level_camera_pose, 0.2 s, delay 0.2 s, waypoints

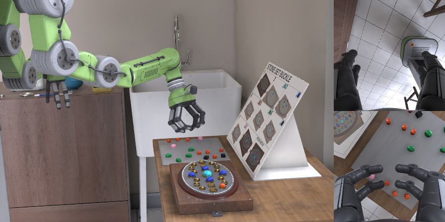R 63 493 1793, 27 90 -33, -77 -1 -64, 21, tips 18 -19 130, 18 19 130, -18 18 131, -18 -18 130. L -458 455 2164, 0 100 0, 48 0 -88, 126, tips 18 74 147, 18 -74 147, -18 -74 147, -18 74 147. Base. Camera 541, -1 23 97, 100 4 0
R516623698527590467423499436021t500500500i500500500m500500500r500500500 L385614791500600500548500412126t500500500i500500500m500500500r500500500 B500500500

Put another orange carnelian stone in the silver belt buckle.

R516628701528591468425500434021m500501500
